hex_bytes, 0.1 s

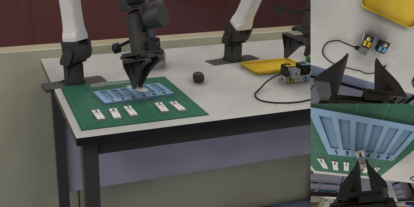R -54 452 1400, 16 95 -27, 73 7 68, 19. L 425 394 1521, -8 100 6, 89 5 45, 75. Camera 1348, 0 34 94, 100 0 0

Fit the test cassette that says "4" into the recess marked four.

8678407F08517FF8C5E24800800800800800800000
